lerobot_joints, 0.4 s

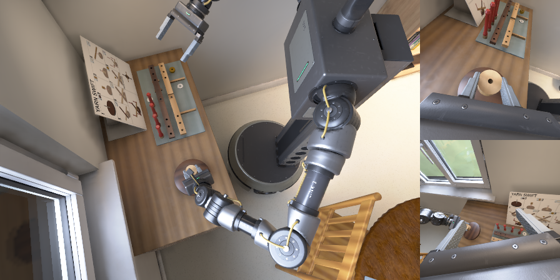R joints 115 22 -87 115 -56 -17 -39, 557 26 518, 58 58 -57, 71 -71 0, 110. L joints 47 68 -74 102 -30 9 -127, 499 325 124, 36 -64 -68, -87 -49 0, 44. Torso joints 794. Base. Camera 434 588 1142, -1 -37 -93, -100 -3 2
{"right_j1.pos": 115.4, "right_j2.pos": 22.1, "right_j3.pos": -87.1, "right_j4.pos": 114.7, "right_j5.pos": -56.4, "right_j6.pos": -16.7, "right_j7.pos": -38.9, "right_grip.pos": 100, "left_j1.pos": 47.2, "left_j2.pos": 68.1, "left_j3.pos": -73.9, "left_j4.pos": 102.3, "left_j5.pos": -30.0, "left_j6.pos": 8.5, "left_j7.pos": -126.7, "left_grip.pos": 40, "t1.pos": 793.8, "forward.pos": 0.0, "left.pos": 0.0, "turn_left.pos": 0.0}

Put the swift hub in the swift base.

{"right_j1.pos": 115.4, "right_j2.pos": 22.2, "right_j3.pos": -87.1, "right_j4.pos": 114.8, "right_j5.pos": -56.4, "right_j6.pos": -16.7, "right_j7.pos": -38.8, "right_grip.pos": 100, "left_j1.pos": 43.5, "left_j2.pos": 64.9, "left_j3.pos": -75.3, "left_j4.pos": 96.7, "left_j5.pos": -26.4, "left_j6.pos": 9.6, "left_j7.pos": -130.7, "left_grip.pos": 31, "t1.pos": 793.8, "forward.pos": 0.1, "left.pos": 0.0, "turn_left.pos": 0.0}
